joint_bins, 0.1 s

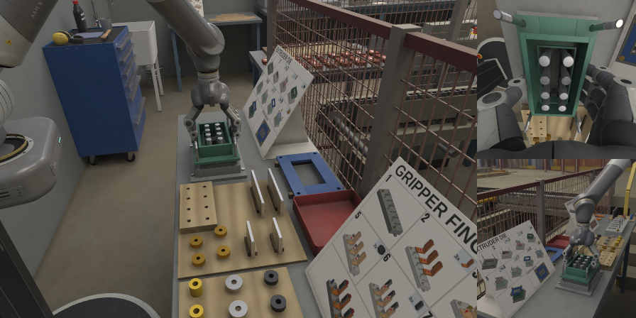R joints 6 36 27 105 -37 50 33, 580 141 955, 1 0 -100, 98 -21 1, 92, tips 0 -61 176, 30 54 178, 0 54 178, -30 54 178. Torso joints 815. Base. Camera 340 -745 1427, 29 80 -53, 93 -36 -4

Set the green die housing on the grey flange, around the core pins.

127 130 127 128 128 126 130 130 128 128 128 128 128 128 128 128 128 128 128 128 128 128 128 128
